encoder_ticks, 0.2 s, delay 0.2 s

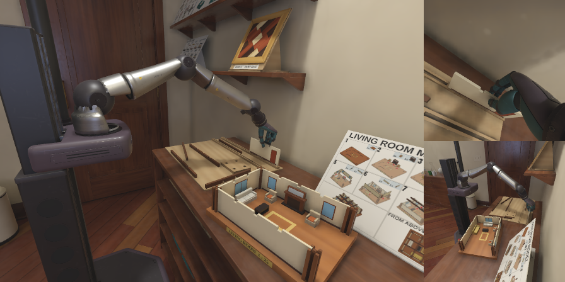R joints -10 73 -29 51 51 27 -30, 807 -6 100, 0 0 -100, 100 0 0, 1, tips 15 39 124, 24 55 125, 7 55 125, -10 40 62, -21 39 56. Torso joints 694. Base. Camera 71 -766 460, 46 83 -32, 88 -48 2
1935,2880,1721,2625,2629,2358,1712,1,15,39,124,24,55,125,7,55,125,-10,40,62,-21,39,56,694,0,0,2048

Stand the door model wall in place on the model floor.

1915,2766,1656,2743,2625,2382,1755,0,17,53,119,23,47,122,6,49,122,-10,40,58,-21,40,53,695,0,0,2048
